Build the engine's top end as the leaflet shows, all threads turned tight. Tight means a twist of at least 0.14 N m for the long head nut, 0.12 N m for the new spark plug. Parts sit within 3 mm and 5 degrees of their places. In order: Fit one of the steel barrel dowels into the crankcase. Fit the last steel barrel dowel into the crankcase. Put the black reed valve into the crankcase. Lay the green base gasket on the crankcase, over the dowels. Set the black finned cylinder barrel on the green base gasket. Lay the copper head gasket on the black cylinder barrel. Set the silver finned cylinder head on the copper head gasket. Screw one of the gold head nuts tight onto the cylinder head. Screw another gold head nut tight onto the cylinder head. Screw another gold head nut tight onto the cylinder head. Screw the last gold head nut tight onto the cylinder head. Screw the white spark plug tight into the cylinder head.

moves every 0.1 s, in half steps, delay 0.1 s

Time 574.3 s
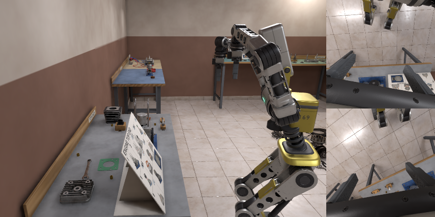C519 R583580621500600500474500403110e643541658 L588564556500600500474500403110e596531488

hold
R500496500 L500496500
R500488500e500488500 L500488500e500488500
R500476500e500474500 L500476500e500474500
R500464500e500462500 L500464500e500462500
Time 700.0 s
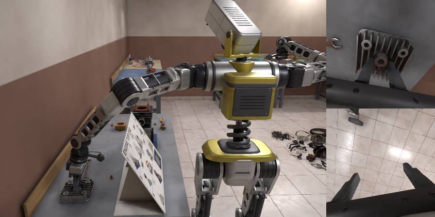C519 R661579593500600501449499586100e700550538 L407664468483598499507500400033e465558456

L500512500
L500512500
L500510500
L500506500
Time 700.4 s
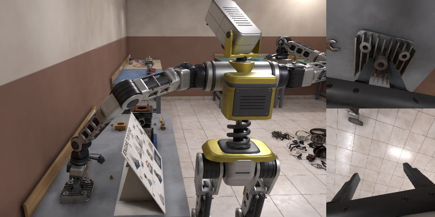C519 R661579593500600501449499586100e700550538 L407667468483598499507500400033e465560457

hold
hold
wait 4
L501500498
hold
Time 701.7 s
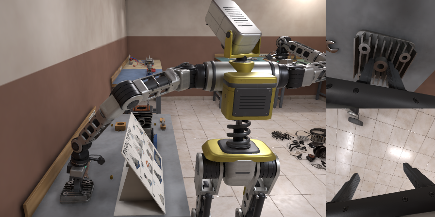C519 R661579593500600501449499586100e700550538 L407667468483598499507500400029e465561457

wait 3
L498490499
L500478500
L498458504500504500500
L500444511500508500500
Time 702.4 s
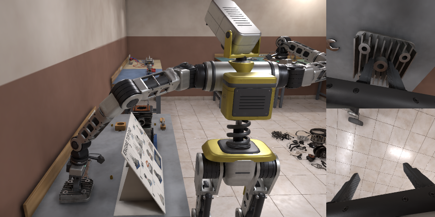C519 R661579593500600501449499586100e700550538 L407665468483599499506500400029e465559456

L497430523500512500500
L497422538500516500500
L497418555500522500500
L498418568500524500500e503454503
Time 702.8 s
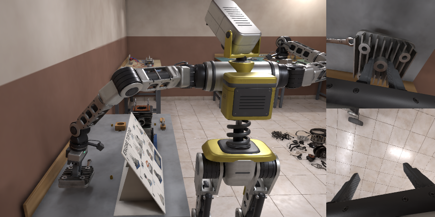C519 R661579593500600501449499586100e700550538 L407650474483599500496499400029e466549455

L499420577502526501500
L503422581502528501500
L509424584500532500500
L515426584500532500500
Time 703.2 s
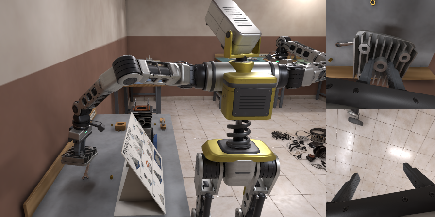C519 R661579593500600501449499586100e700550538 L407634490484599504476500403029e466539457

L520426584500534500500
L525426582502534501500
L535428579502536501500e506482502
L542430578500536500500
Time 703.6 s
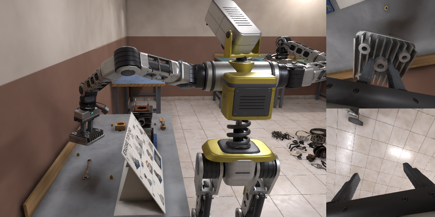C519 R661579593500600501449499586100e700550538 L411619508485599508452500412029e466532460

L545432575500538500500
L550436574502538501500
L557442573502536501500
L562446571500536500500
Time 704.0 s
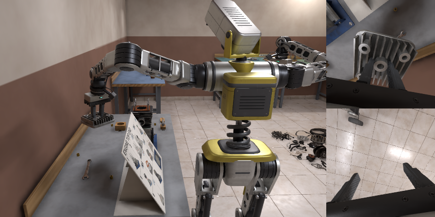C519 R661579593500600501449499586100e700550538 L422606524488599511430499429029e467528461

L565450572500538500500
L567454573502538501500
L571460575503536499500e479510526
L574464578501536498500
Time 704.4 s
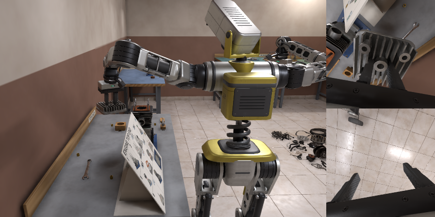C519 R661579593500600501449499586100e700550538 L436596539491599514413499451029e465527464

L575470580500536500500
L575478580502534501500
L573484580502532501500
L570488578503530499500
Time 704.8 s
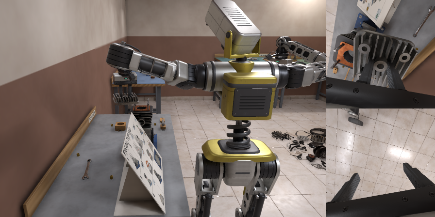C519 R661579593500600501449499586100e700550538 L451591556495599516403499474029e458529474

L563494573501526498500
L554498568500522500500
L544502555502516501500
L535506542503512499500
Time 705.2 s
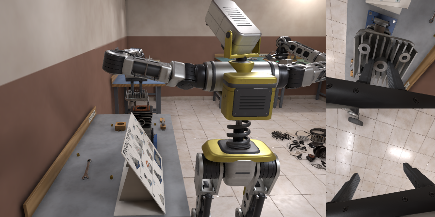C519 R661579593500600501449499586100e700550538 L464591571498599516400500493029e450537490

L520512525
L508516512500504500500
L504510502
hold
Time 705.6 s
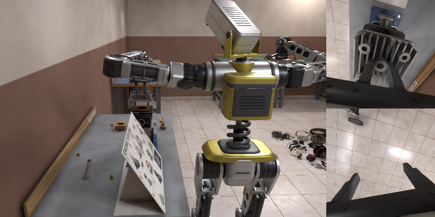C519 R661579593500600501449499586100e700550538 L468595576500599516400500497029e448542498

hold
L500496500
hold
L501500498502500501500
L503504497
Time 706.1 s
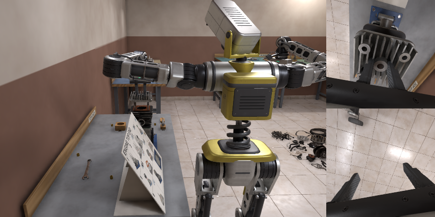C519 R661579593500600501449499586100e700550538 L468595576499599517400500497029e448542498

L503506497
L502506501
L500506500
L501506498
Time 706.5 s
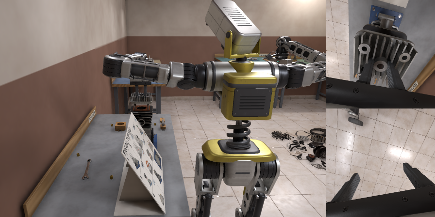C519 R661579593500600501449499586100e700550538 L468597576499598517400500497029e448542497

L501502498
hold
hold
L500512500
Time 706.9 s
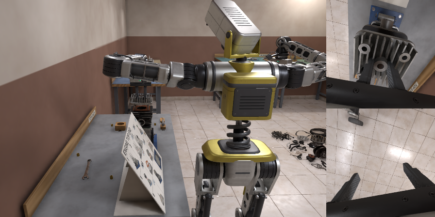C519 R661579593500600501449499586100e700550538 L468599576499599517400500497029e448542497

L500528500
L501534498
L501524498
L501512498
